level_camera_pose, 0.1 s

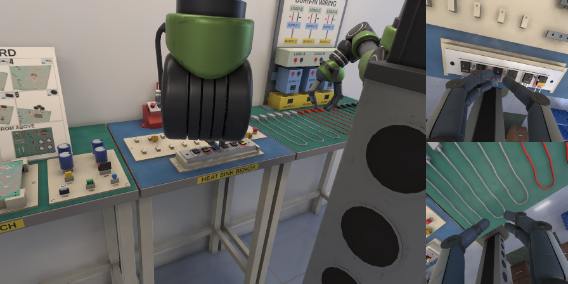R 400 279 925, 0 100 0, 100 0 -2, 24, tips 0 -21 146, 12 20 147, -12 20 147. L 37 336 707, 0 100 0, 82 0 57, 16, tips 0 18 146, 12 -15 147, -12 -15 147. Base. Camera 392, 3 43 90, 100 -7 0
R600570481500600500600500498024t500500500i500500500m500500500 L509584427500600500582500557016t500500500i500500500m500500500 B500500500

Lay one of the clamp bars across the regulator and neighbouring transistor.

Rt500499500 L509582427500600500588500548014t500498499
